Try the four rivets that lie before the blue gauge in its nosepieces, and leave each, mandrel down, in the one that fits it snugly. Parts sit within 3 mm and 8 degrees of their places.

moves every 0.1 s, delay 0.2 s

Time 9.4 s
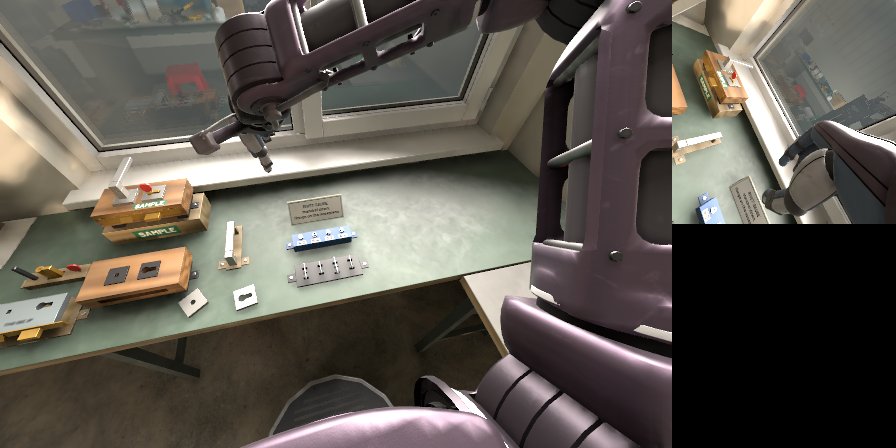C552 R472569342506598517434491575015t513519605i513557606m505537563r491534556l482532550e550507310 E486552

R524548523507480496500t500505498i500492498m500500499e530542517
R528551517507480496500t500502500i500499500e533545514
R530551512507480496500e535546509
R532551505506480496500e535544504
R533551500506480496500m500500501e534540499
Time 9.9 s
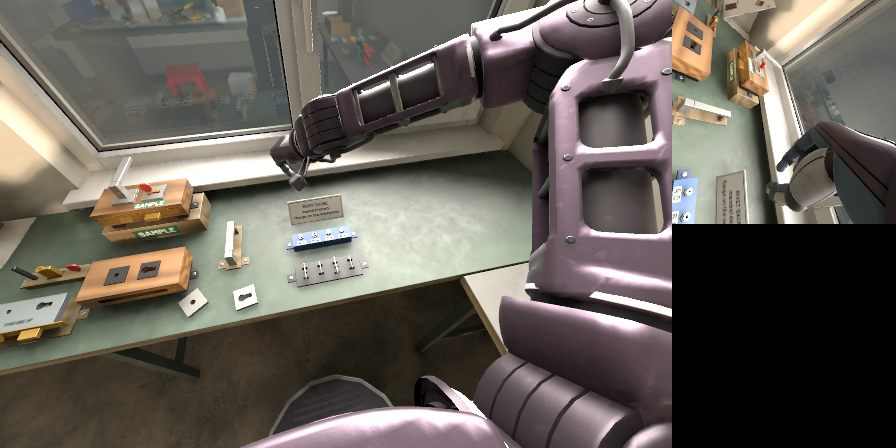C552 R483592355505595529413490548006t513526604i513551605m505537562r491534556l482532550e563526317 E486552

R533550495507480496500e529534496
R532549491507480496500
R531547487506481496500
R531547484506481496500
R530548481507480496500
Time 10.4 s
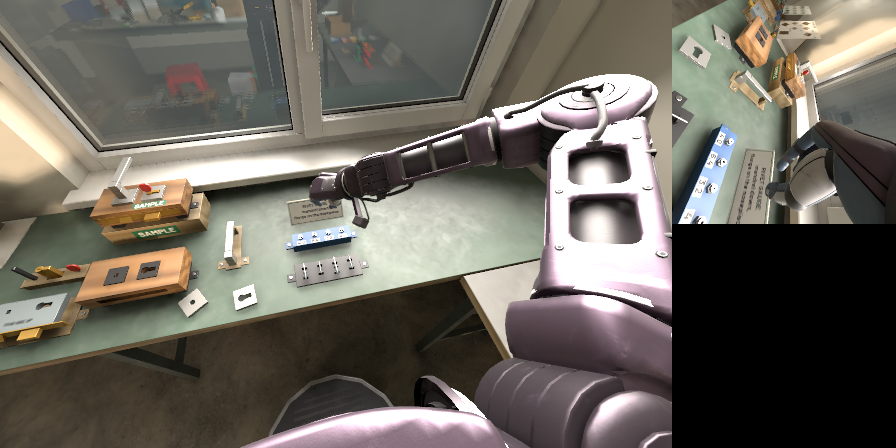C552 R499616354499591541401493515008t513524605i513553606m505537563r491534556l482532550e577543316 E486552

R528548480507480496500
R522541482505483496500
R516531486504488497500
R508517491502493498500
R503506496
